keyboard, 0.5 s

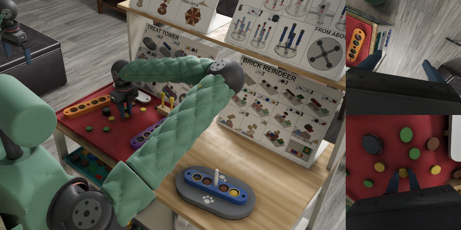R -191 958 1263, 0 100 -1, 73 0 68, 25. L -640 763 1385, 0 100 0, -86 0 52, 110. Camera 989, 1 61 79, 100 -1 0

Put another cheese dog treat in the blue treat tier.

R> d51 r35 s68 x6 L> s1
